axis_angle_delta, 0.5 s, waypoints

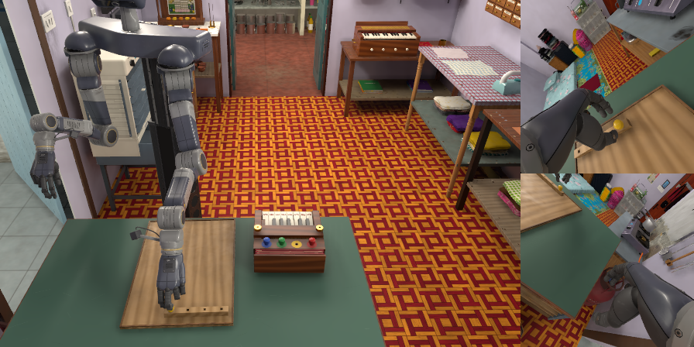R 440 -118 998, 0 0 -100, 86 50 0, 64, tips 15 7 125, 24 86 125, 6 86 125, -10 40 66, -22 39 59. L 623 482 910, -1 -1 -100, -90 -44 1, 32, tips 15 -23 124, 24 -70 126, 6 -71 125, -10 -40 66, -22 -39 60. Base. Camera 1244 1050 1890, -75 -34 -56, -41 91 0

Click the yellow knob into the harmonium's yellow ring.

right position: 0.0 0.0 0.0; gripper: 6.4; thumb: 0.0 0.0 0.0; index: 0.0 0.0 0.0; middle: 0.0 0.0 0.0; ring: 0.0 0.0 0.0; little: 0.0 0.0 0.0
left position: 0.0 0.0 -3.3; gripper: 3.3; thumb: 0.0 0.1 0.0; index: 0.0 0.0 0.0; middle: 0.0 0.0 0.0; ring: 0.0 0.0 0.0; little: 0.0 -0.1 -0.1
base: 0.0 0.0 0.0
